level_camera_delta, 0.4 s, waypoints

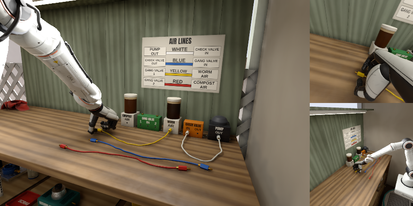R -283 323 832, -28 93 23, 52 -6 85, 19, tips 24 38 154, 24 95 156, 8 62 105, -14 57 94, -31 55 85. Base. Camera 329, 1 19 98, 100 -4 0

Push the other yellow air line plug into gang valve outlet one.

R504508501500502500499t500500500i500500500m500500500r500500499l500500500 B500500500
